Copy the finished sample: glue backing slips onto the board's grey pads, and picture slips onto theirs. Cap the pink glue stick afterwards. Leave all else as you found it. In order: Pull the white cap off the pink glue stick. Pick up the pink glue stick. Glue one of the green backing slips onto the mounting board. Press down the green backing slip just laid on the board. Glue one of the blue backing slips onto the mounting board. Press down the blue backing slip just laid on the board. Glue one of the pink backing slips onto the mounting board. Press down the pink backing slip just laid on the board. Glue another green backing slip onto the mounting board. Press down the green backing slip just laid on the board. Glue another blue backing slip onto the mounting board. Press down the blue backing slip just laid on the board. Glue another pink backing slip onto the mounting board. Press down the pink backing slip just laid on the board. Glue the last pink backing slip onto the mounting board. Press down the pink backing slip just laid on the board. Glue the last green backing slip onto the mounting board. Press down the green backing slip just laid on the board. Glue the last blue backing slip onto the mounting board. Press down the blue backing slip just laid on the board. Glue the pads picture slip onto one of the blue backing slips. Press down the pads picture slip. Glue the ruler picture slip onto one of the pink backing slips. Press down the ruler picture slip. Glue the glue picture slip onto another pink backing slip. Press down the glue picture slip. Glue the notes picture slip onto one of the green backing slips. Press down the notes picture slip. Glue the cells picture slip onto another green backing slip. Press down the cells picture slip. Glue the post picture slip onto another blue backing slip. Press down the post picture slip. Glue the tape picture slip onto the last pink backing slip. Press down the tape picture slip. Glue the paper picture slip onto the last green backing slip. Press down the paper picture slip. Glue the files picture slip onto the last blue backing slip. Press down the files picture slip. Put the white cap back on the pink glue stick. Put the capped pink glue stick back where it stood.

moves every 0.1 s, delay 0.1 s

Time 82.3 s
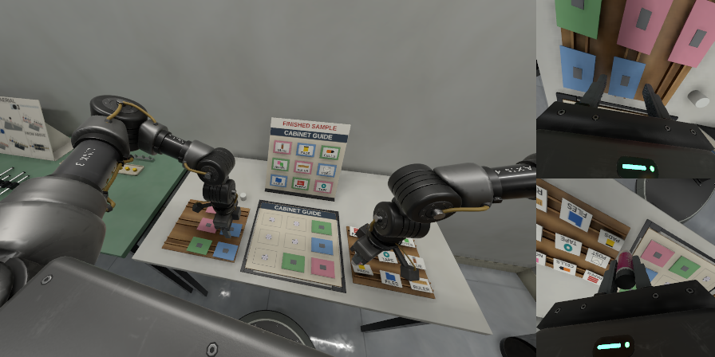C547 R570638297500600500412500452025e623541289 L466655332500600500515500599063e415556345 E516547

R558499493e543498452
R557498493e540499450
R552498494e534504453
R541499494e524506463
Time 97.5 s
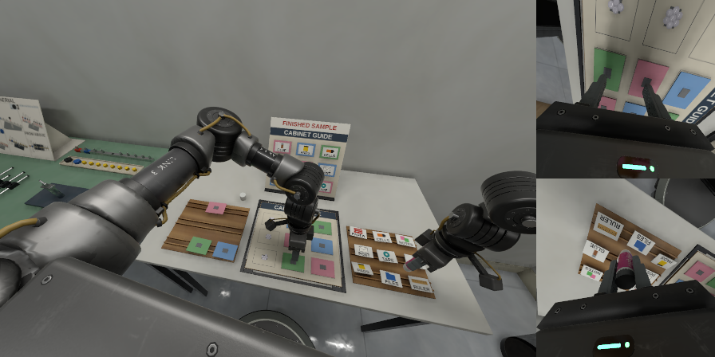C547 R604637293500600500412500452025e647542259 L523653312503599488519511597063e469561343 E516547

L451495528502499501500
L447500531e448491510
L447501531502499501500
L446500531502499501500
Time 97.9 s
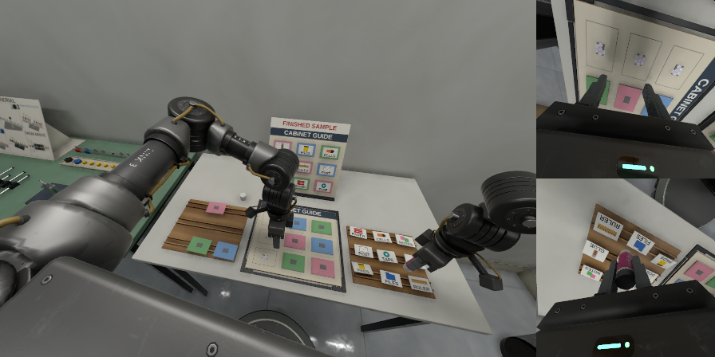C547 R604637293500600500412500452025e647542259 L506650321502599490518510598063e453557347 E516547

L445500530503499501500
L446500530
L446501531502500501500e447493496
L446501531502499501500e448492493
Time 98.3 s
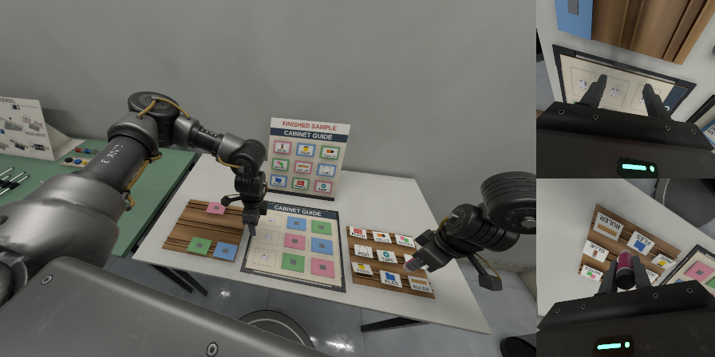C547 R604637293500600500412500452025e647542259 L486651333502600493517507598063e432555348 E516547

L446501531503499501500e451492490
L446500530
L447500531503499501500
L449502529
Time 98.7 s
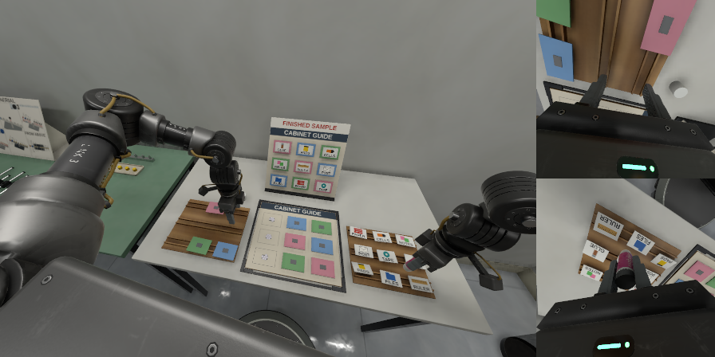C547 R604637293500600500412500452025e647542259 L466651345501600495516504599063e412552345 E516547

L454505526502499501500
L467511518
L481515511
L493512504
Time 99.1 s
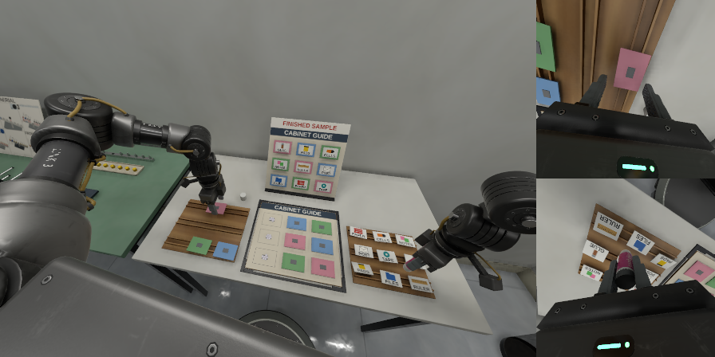C547 R604637293500600500412500452025e647542259 L449653355500600497515503599063e399553340 E516547

L498506502
L500501500501500500500
hold
hold
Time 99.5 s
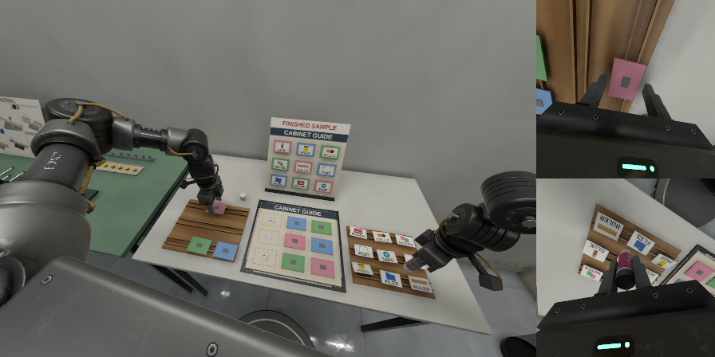C547 R604637293500600500412500452025e647542259 L447656356500600498515502599063e398555339 E516547

hold
L500504500501500501500
L500508499502501501500
L500508499
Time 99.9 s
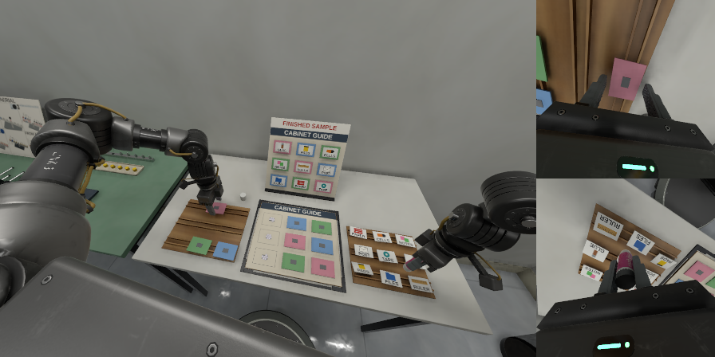C547 R604637293500600500412500452025e647542259 L447656356500600499515501599063e398555339 E516547

hold
hold
hold
L500500500500500500484
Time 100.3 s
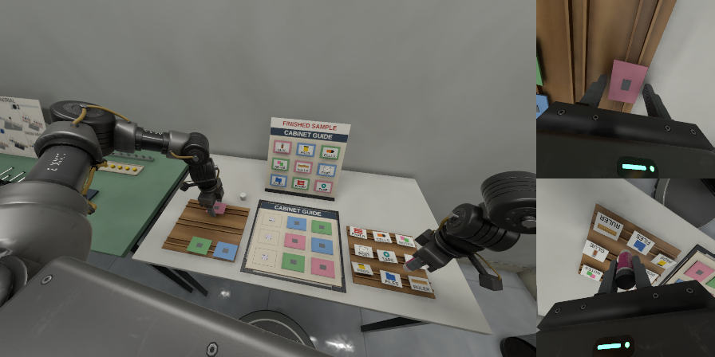C547 R604637293500600500412500452025e647542259 L447658356499600500516500599063e399556340 E516547

hold
hold
hold
L500498500
L501489499e499491500
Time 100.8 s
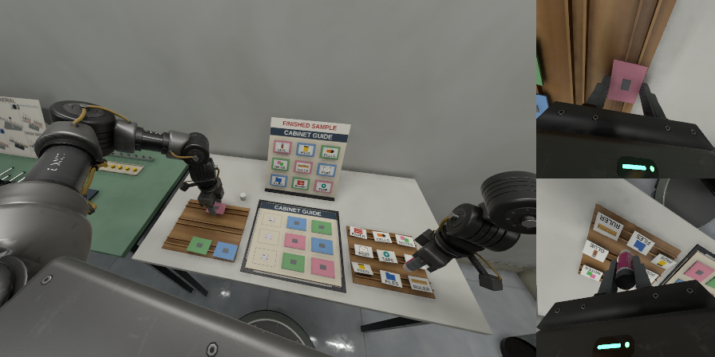C547 R604637293500600500412500452025e647542259 L447658356499600500516500599051e399556340 E516547

L505481499e500486501
L516478497e508485505
Re499498501 L529483494e521490509
L543491491e533495515
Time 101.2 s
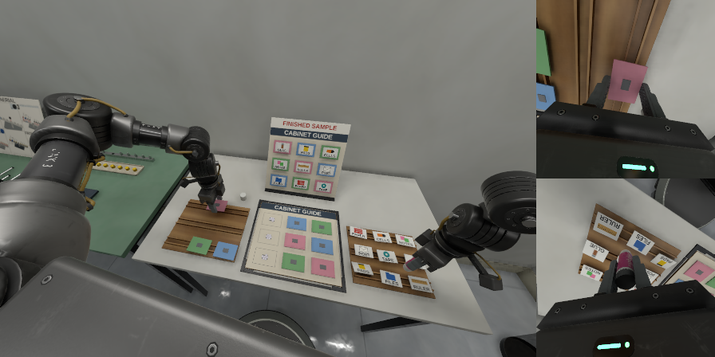C547 R604637293500600500412500452025e647542259 L451652355500600500516500599051e400553340 E516547

Re501503499 L551497489500501500500e543500515
L556498489e548503515
L556501487500501499500e549503513
L555499488500501499500
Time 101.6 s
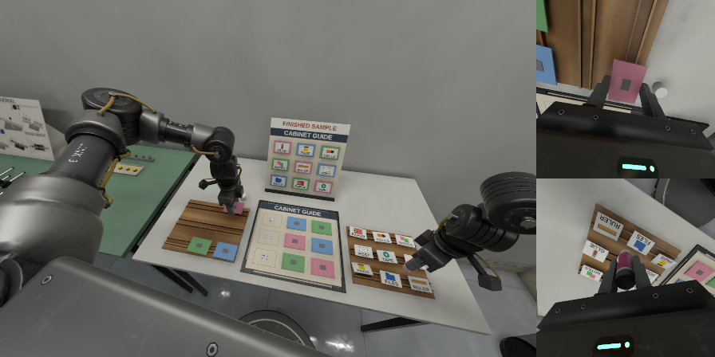C547 R604638293500600500412500452025e647542259 L469651351499600500517500599051e414552345 E516547

L556499488
L555500489
L555501488500501500500
L549505490
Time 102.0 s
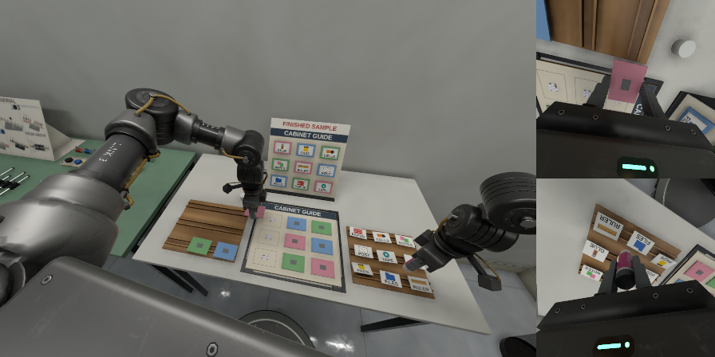C547 R604638293500600500412500452025e647542259 L490651346500600500517500598051e434554348 E516547

L541511491500501499500
L526516495
L513519497e515510498
L504513499e508506499
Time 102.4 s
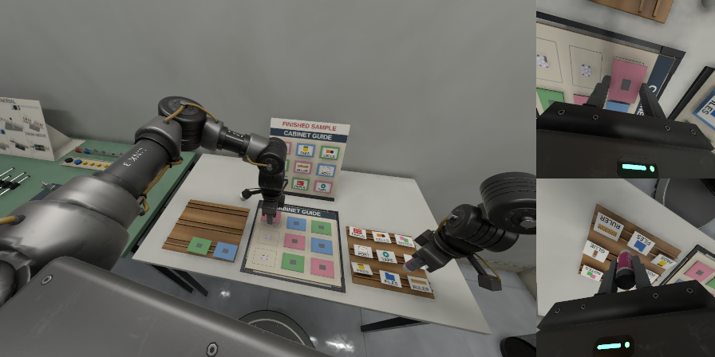C547 R604638293500600500412500452025e647542259 L504655343500600500519500598051e449558348 E516547

hold
hold
hold
hold
L499500501
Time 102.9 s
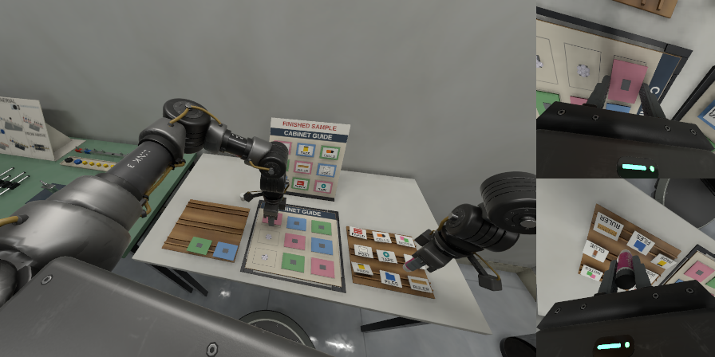C547 R604638293500600500412500452025e647542259 L505657343501600500519500598051e451559348 E516547

hold
L499503500
L499509499
L498511499500501501500
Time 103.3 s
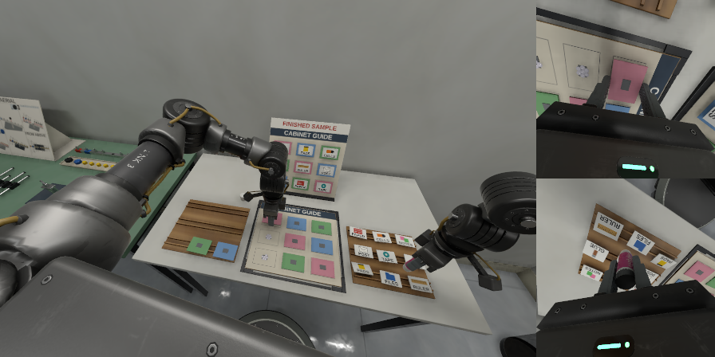C547 R604638293500600500412500452025e647542259 L504658343501600500519500598051e451559347 E516547

hold
L500502500500500500512
hold
hold
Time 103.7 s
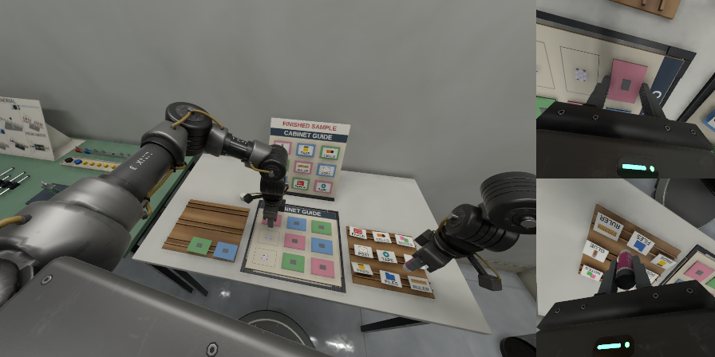C547 R604638293500600500412500452025e647542260 L504660343500600500519500598055e451561347 E516547

hold
L500496499
L500489497499500500500
L499486489495500499500
L498488477491500498500
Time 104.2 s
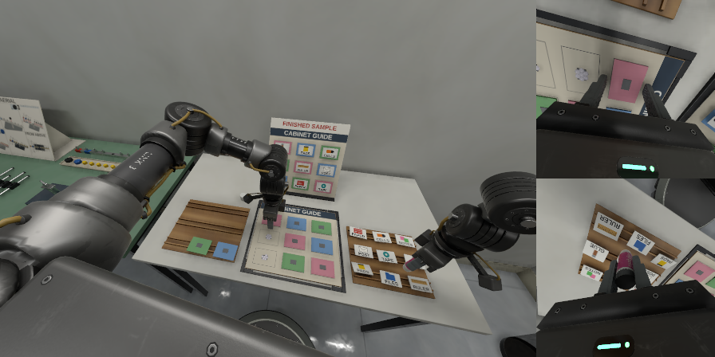C547 R604638293500600500412500452025e647542259 L504659343500600500519500598063e451560347 E516547

L498494473489500498500
L499499479492500499500
L499505489495500500500
L500512495498500500500
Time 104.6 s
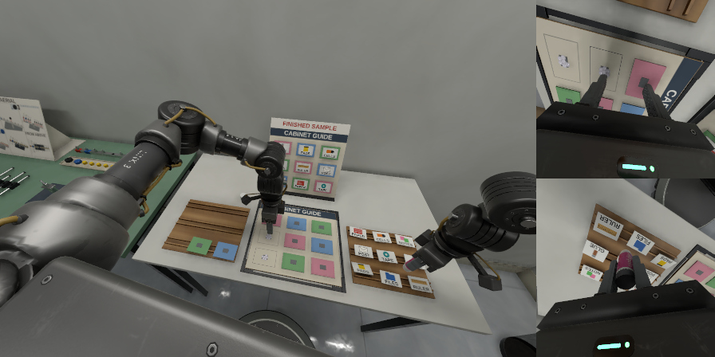C547 R604637293500600500412500452025e647542259 L504656335502599489519511598063e448560348 E516547

L500513499
hold
hold
hold
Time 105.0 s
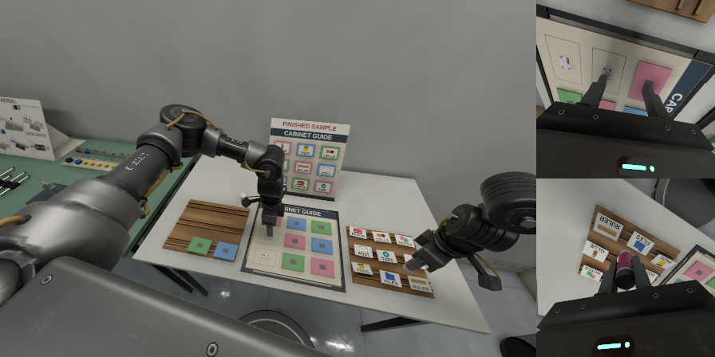C547 R604637293500600500412500452025e647542260 L504658334502599488519511598063e448562348 E516547

hold
L499495499
L496484499
L485478496499500500500
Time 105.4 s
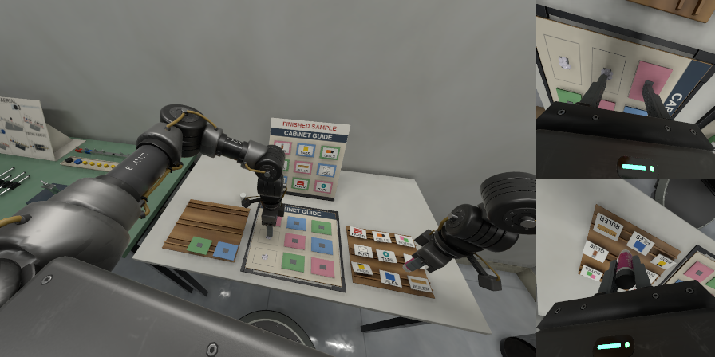C547 R604638293500600500412500452025e647542260 L504658334502599488519511598064e448562348 E516547

L471479492501501500500e471482502
L456487487502501500500e460486501
L446495485502501501500
L441500484502501501500
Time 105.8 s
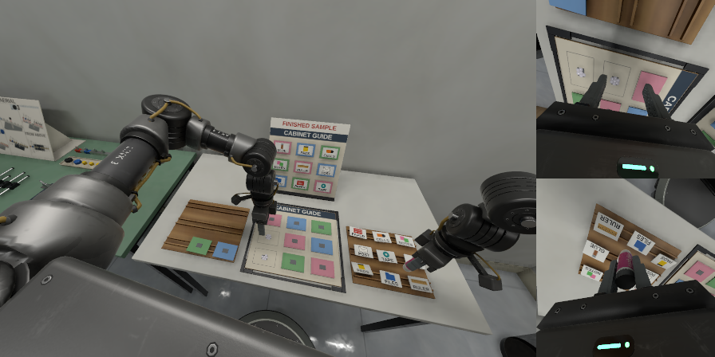C547 R604637293500600500412500452025e647542259 L494651331502599489520510598063e439556349 E516547

L439501484503501501500
L440500483503501501500
L440499483503501501500
L440499482503501501500e445499484
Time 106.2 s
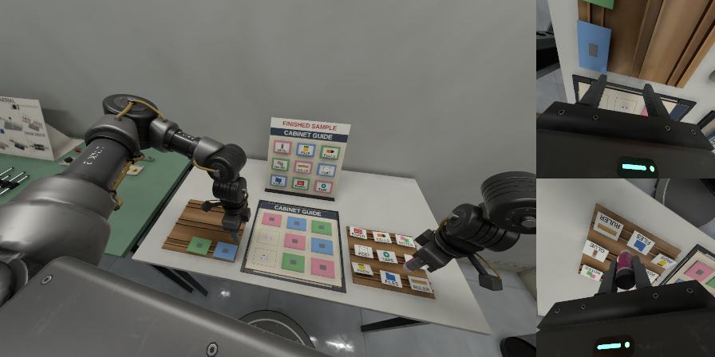C547 R604637293500600500412500452025e647542259 L472650325501600493521507598063e419556346 E516547

L441500483503501501500e445498481
L444502484502501501500e445501477
L449504486502501501500e449503475
L463509489
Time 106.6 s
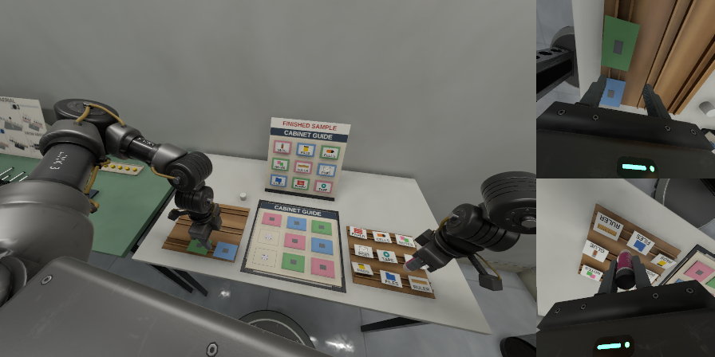C547 R604637293500600500412500452025e647542259 L450650319501600497522503598063e398556339 E516547

L478514493
L491512497
hold
L500501500501500500500
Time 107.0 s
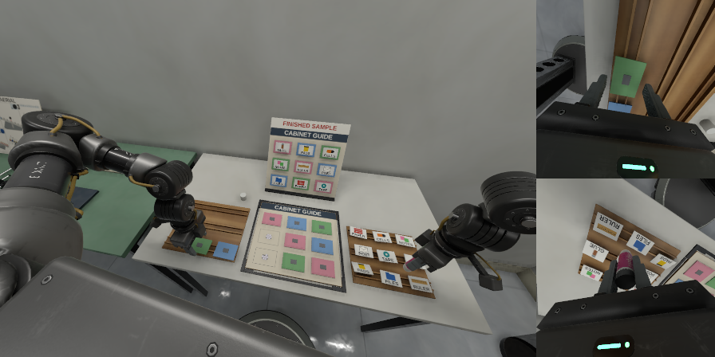C547 R604637293500600500412500452025e647542259 L440654316500600498523502597063e388559333 E516547

L500500500
hold
hold
hold
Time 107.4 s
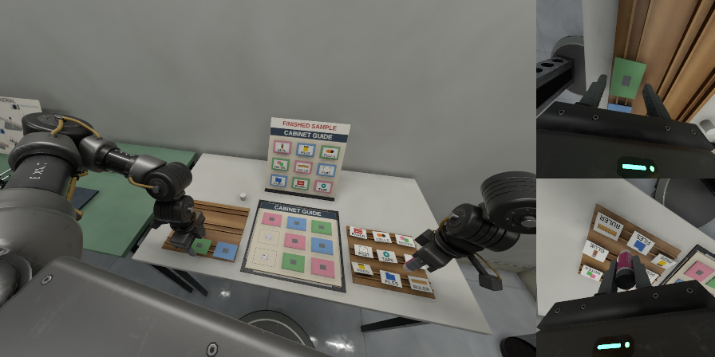C547 R604637293500600500412500452025e647542259 L440655316500600499523501597063e387559333 E516547

L501507501
L500512501501500500500
L500511500
L499505500
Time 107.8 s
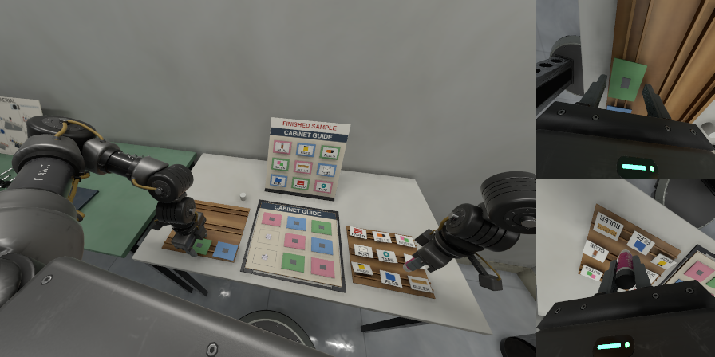C547 R604637293500600500412500452025e647542259 L440658316500600499522501597063e388561333 E516547

L500501500
hold
hold
L500500500500500500484
hold
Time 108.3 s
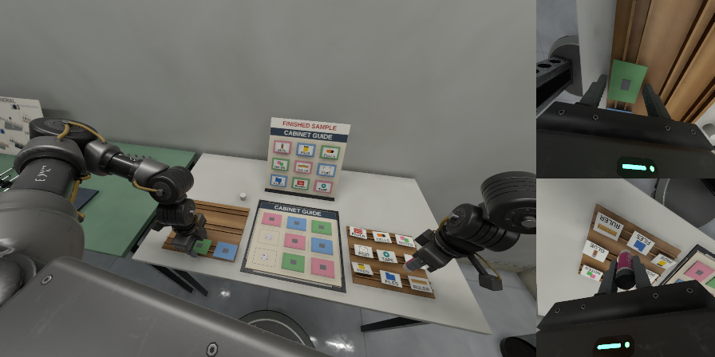C547 R604637293500600500412500452025e647542259 L440658316500600500523500597063e388562333 E516547

hold
hold
hold
hold
L501494500
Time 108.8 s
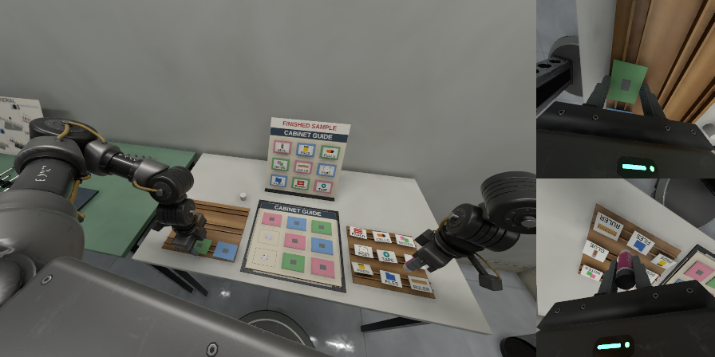C547 R604637293500600500412500452025e647542259 L440658316500600500523500597051e388562333 E516547

L502484500
L511478501
L525480503500499500500
L540487506
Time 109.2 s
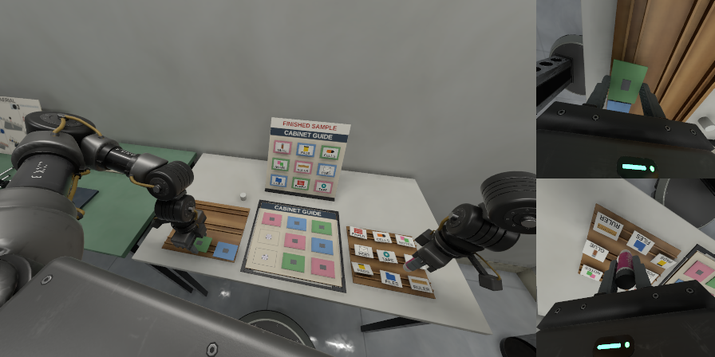C547 R604637293500600500412500452025e647542259 L442653317500600500522500597051e389559334 E516547

L551494509e560493528
L557499509500499500500e566495526
L559500509
L559499508
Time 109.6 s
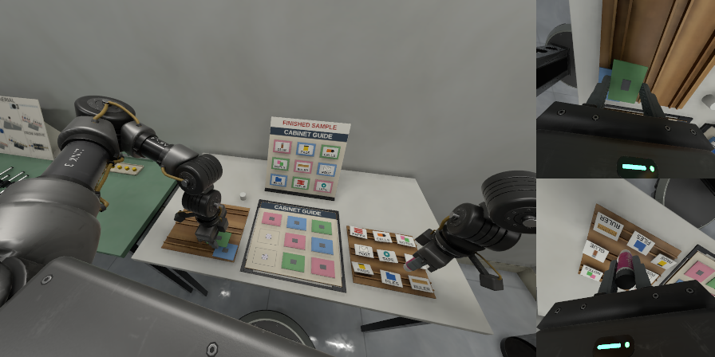C547 R604637293500600500412500452025e647542259 L461650319500600500521500598051e409556343 E516547

L558501508500499500500
L558500509
L559500509501498500500
L555502508
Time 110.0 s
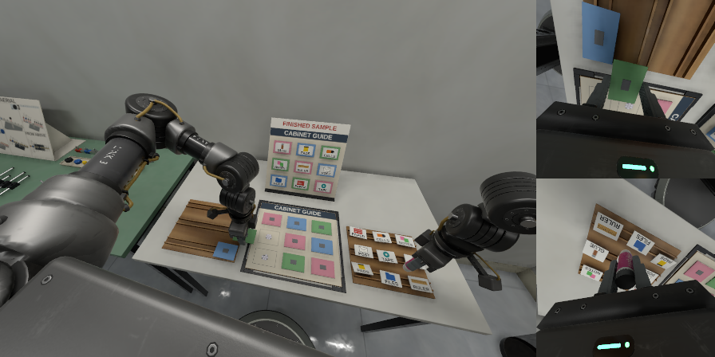C547 R604638293500600500412500452025e647542259 L483651323500600499520501598051e432556348 E516547

L549508507e547503498
L536513506e533509497
L521518504e521513497
L509517501500500499500
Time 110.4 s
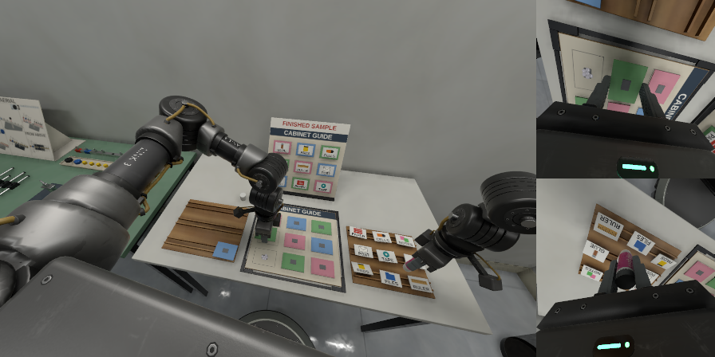C547 R604637293500600500412500452025e647542259 L500654325499600500519500598051e450557348 E516547

hold
L500503500
hold
hold
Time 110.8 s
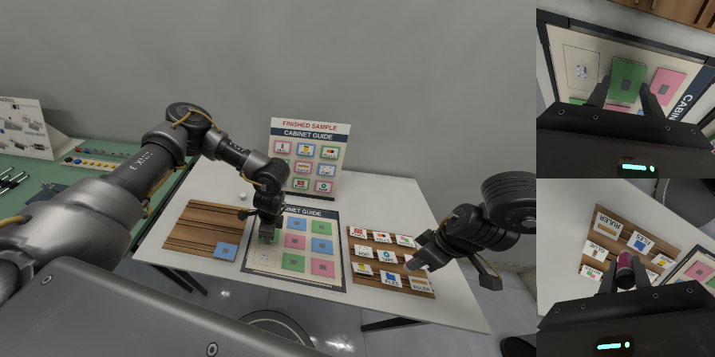C547 R604637293500600500412500452025e647542259 L501657325500600500519500598051e452561347 E516547

L500505499
L499509499
L499509499
L499504499500500500512
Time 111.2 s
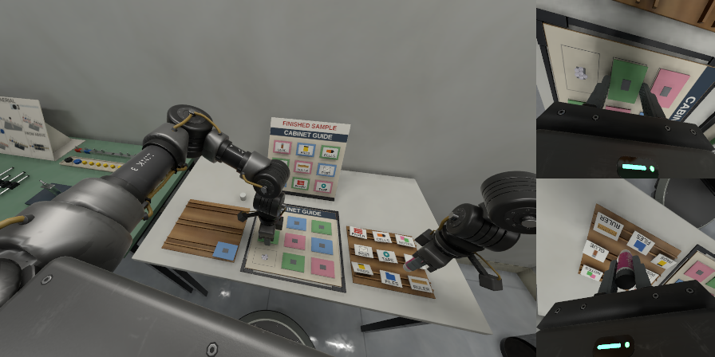C547 R604637293500600500412500452025e647542259 L501659325500600500519500598051e452562347 E516547

hold
hold
hold
L500499500
L500493498499500500500
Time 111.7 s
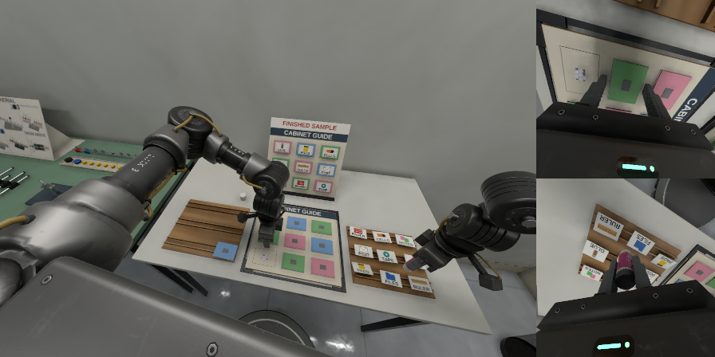C547 R604637293500600500412500452025e647542259 L501660325500600500519500598063e452563347 E516547

L500487494498500499500
L499486483493500498500
L498491473489500498500
L498497475490500498500
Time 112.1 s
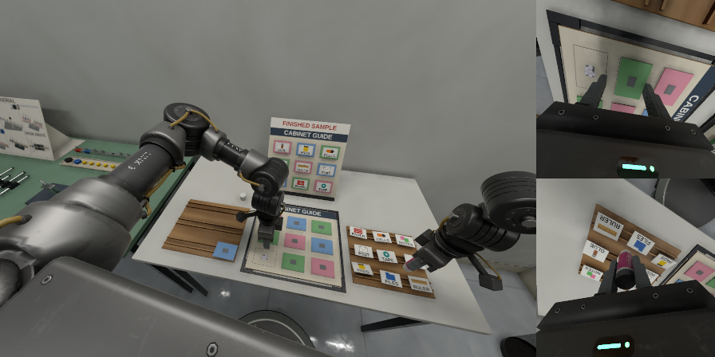C547 R604637293500600500412500452025e647542259 L501656321501600495519505598063e450561347 E516547

L499502484494500499500
L500508494497500499500
L500512498
L500511500
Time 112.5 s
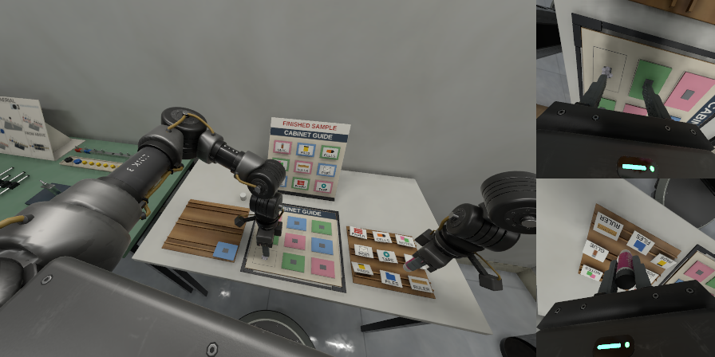C547 R604637293500600500412500452025e647542259 L500657316503599487519512597063e448564347 E516547

hold
hold
hold
L499497500
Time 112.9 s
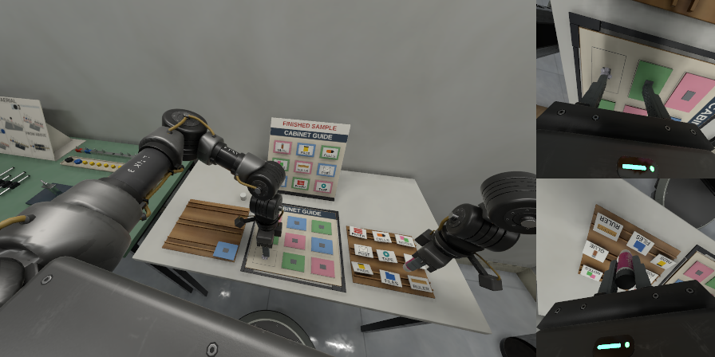C547 R604637293500600500412500452025e647542260 L501658316503599489519511598063e448565348 E516547

L497487499
L488479499499500501500e490479503
L477478497501500501500e483477503
L462485496503501501500e472485502
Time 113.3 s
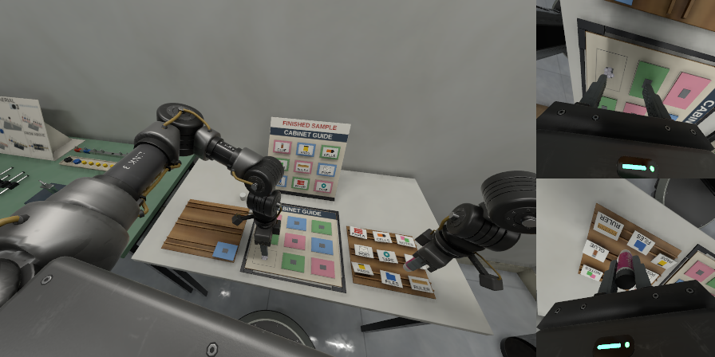C547 R604637293500600500412500452025e647542259 L498652315502599488519512598063e447561347 E516547

L452493494504501501500e464492501
L445499494505501501500e460498499
L444500494505501502500
L448501494505501502500
